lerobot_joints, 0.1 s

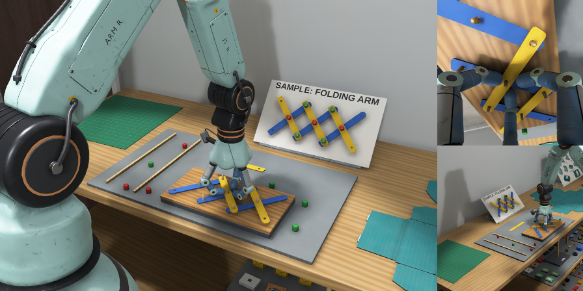R joints 10 35 117 6 21 35, 411 -73 35, 1 1 -100, 64 -77 -1, 21, tips 0 -20 133, 15 9 132, -15 10 132. Torso joints 292. Base. Camera -335 -472 618, 76 44 -47, 49 -87 -1
{"j1.pos": 10.0, "j2.pos": 34.8, "j3.pos": 117.3, "j4.pos": 5.5, "j5.pos": 21.2, "j6.pos": 35.1, "grip.pos": 15, "thumb_x.pos": 0.0, "thumb_y.pos": -20.1, "thumb_z.pos": 132.7, "index_x.pos": 15.1, "index_y.pos": 9.5, "index_z.pos": 131.6, "middle_x.pos": -15.0, "middle_y.pos": 9.7, "middle_z.pos": 131.7, "t1.pos": 291.8, "forward.pos": 0.0, "left.pos": 0.0, "turn_left.pos": 0.0}

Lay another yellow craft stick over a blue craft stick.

{"j1.pos": 10.0, "j2.pos": 34.8, "j3.pos": 117.3, "j4.pos": 5.5, "j5.pos": 21.2, "j6.pos": 35.1, "grip.pos": 19, "thumb_x.pos": 0.0, "thumb_y.pos": -23.6, "thumb_z.pos": 132.6, "index_x.pos": 18.1, "index_y.pos": 11.0, "index_z.pos": 131.6, "middle_x.pos": -18.0, "middle_y.pos": 11.3, "middle_z.pos": 131.7, "t1.pos": 291.8, "forward.pos": -0.1, "left.pos": -0.1, "turn_left.pos": 0.0}
